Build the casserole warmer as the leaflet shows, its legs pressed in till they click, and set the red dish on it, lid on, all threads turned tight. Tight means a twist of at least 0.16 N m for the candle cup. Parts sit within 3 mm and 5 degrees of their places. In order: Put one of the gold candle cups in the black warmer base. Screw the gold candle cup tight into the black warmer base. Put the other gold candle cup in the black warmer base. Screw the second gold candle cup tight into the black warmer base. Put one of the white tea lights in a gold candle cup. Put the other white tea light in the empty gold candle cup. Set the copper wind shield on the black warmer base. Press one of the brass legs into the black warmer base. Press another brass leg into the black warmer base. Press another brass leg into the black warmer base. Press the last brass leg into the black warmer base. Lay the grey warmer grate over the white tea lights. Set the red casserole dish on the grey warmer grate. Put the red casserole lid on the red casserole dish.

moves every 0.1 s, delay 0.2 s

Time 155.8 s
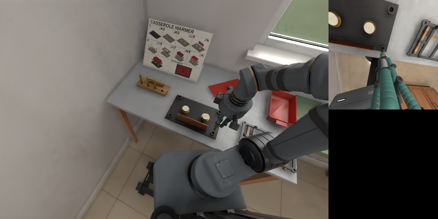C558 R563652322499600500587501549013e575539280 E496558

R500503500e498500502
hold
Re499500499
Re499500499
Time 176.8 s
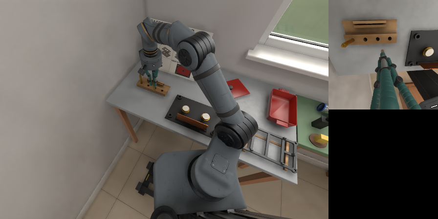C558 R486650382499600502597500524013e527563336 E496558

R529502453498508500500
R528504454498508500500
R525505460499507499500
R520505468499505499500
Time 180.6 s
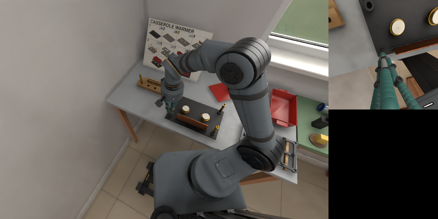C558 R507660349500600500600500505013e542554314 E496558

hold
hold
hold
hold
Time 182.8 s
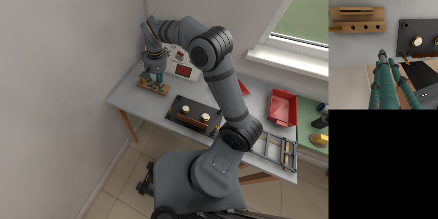C558 R485643378500600499595500531031e525560337 E496558

R467503543501490500500
R468504543501490500500
R470506541502491500500e460534530
R475506534502493501500e465531525
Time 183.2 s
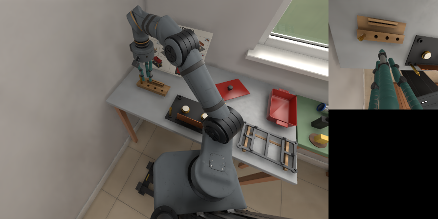C558 R471644397501600498589500545031e507571352 E496558

R480506527502494501500e469529519
R487506519502496500500e476522511
R492508511501498500500e485513505
R497506506501499500500
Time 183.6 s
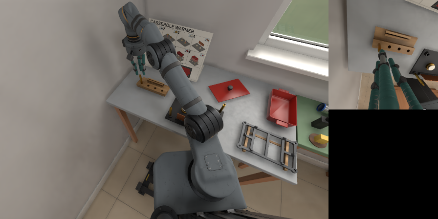C558 R462647408500600499585500553031e493584361 E496558

hold
hold
hold
hold
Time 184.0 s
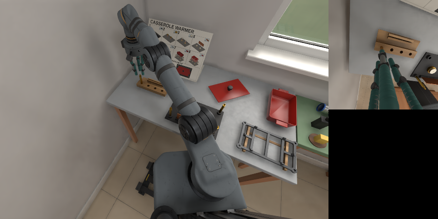C558 R461649410500600499584500554031e492586361 E496558

hold
R500506500
R499515500
R499523500
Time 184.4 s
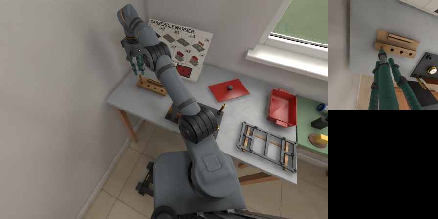C558 R461649410500600500584500554031e492586361 E496558

R499527500501500501500
R500523500
R500514501501500501469
R499507500
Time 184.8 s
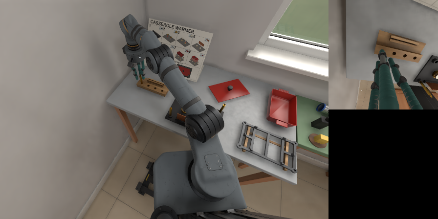C558 R461660409500600500584500554031e495589361 E496558

R499502500500499500500
hold
hold
hold
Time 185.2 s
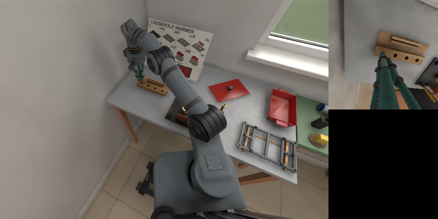C558 R461662410500600500584500554014e495590361 E496558

hold
hold
hold
hold
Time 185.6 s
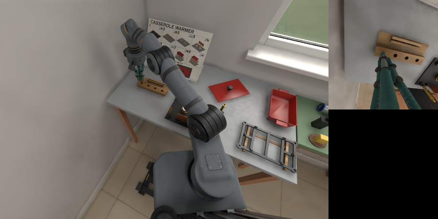C558 R461662410500600500584500554013e495590361 E496558

R501493500
R501486500
R500481500500501500500
R502480499500503500500
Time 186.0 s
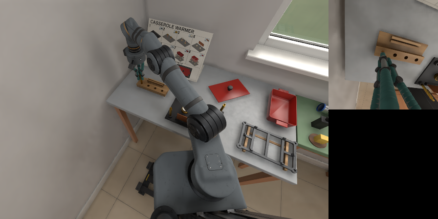C558 R461659410500600500584500554013e495589361 E496558

R510486495500506500500
R521494491500509500500
R533497485499513500500e537485489
R541498481499516500500e545485484
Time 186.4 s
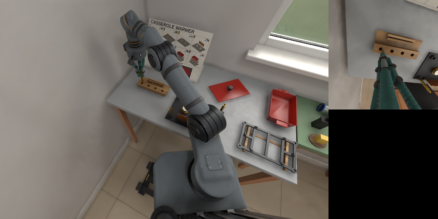C558 R465653408500600501588499547013e500583359 E496558

R545499478499518501500
R546499477499518501500
R546499478498518500500
R546500478498518500500
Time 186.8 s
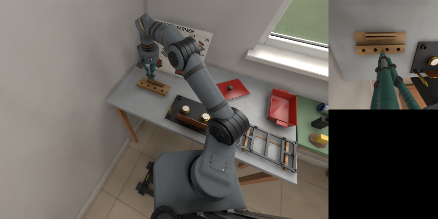C558 R482653400500600502597500525013e515577353 E496558

R546500478499519500500
R547499479499518499500
R544499479498517499500
R540500481499516500500e530493480
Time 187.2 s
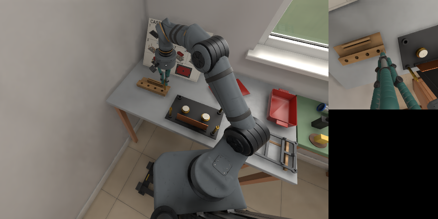C558 R502653391499600501600501497013e533570343 E496558

R534500484499513500500e524495481
R527500488499510500500
R517503493499507500500
R508505496499504499500
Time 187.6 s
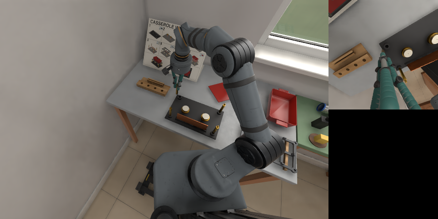C558 R518653383499600501597501475013e546566333 E496558

R503503498
R501502500
hold
hold
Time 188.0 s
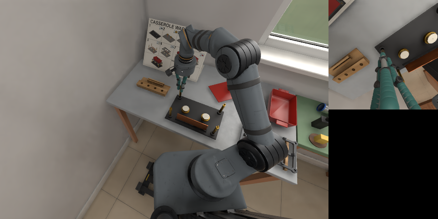C558 R522654382500600500595500470013e549565331 E496558

R500500500
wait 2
R500502499
R500504499501500500500
R500505499
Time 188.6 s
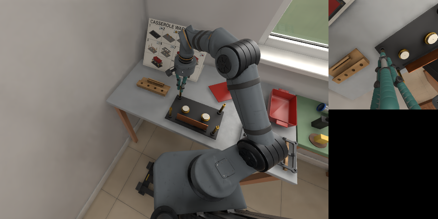C558 R522655382500600500596500470013e549565331 E496558

R500505499
R500506500
R500506500
R500505500
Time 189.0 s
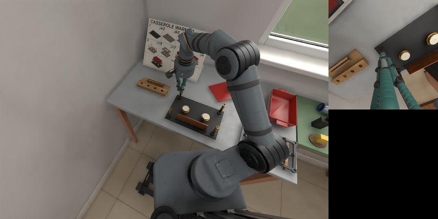C558 R522657381500600500596500470013e549566331 E496558

R500505500
R500505500
R500505500
R500505500
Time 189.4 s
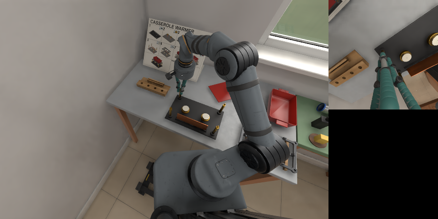C558 R522660381500600501596500470013e548567331 E496558

R500505500
R500507500
R500508500
R500510500
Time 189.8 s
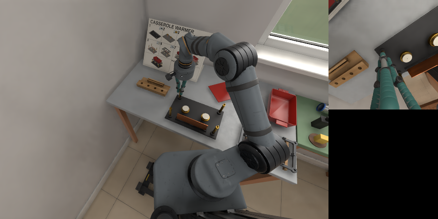C558 R522661382500600501596500470013e548568332 E496558

R500510500
R500501501
hold
hold
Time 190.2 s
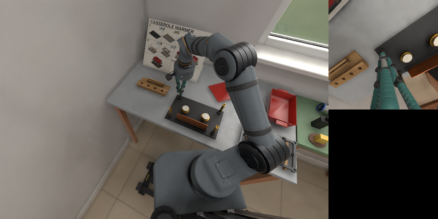C558 R522661382500600501596500470013e548568332 E496558

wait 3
R500500500
hold
R500499500
hold
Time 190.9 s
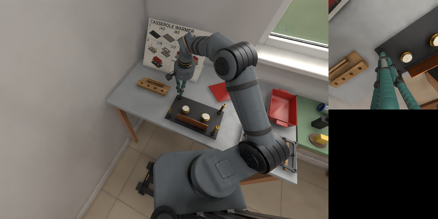C558 R522661381500600501596500470013e548567332 E496558

hold
R500499500500500500518
R500498500
hold
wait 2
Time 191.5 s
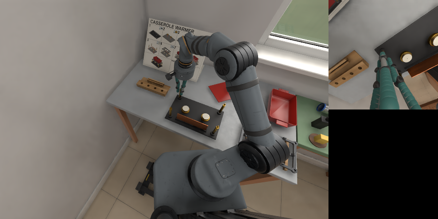C558 R522660381500600501596500470020e548567331 E496558

hold
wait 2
R500493500
R500485500
R500476500
